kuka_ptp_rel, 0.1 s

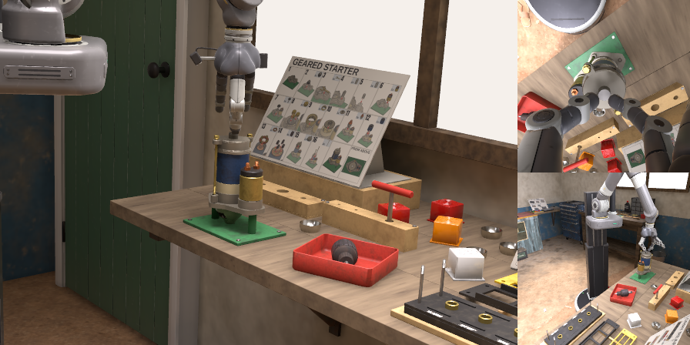R joints -26 31 9 120 -18 34 -53, 441 257 1044, 0 0 -100, 7 100 0, 12, tips 0 -19 176, 30 122 160, 0 17 178, -30 125 156. Torso joints 946. Base. Camera 200 -1597 1382, 15 96 -23, 99 -15 5

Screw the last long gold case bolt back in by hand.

PTP_REL {A1 1.92, A2 -0.29, A3 2.08, A4 1.06, A5 -1.99, A6 -0.48, A7 -9.69}
GRIP(12.7)
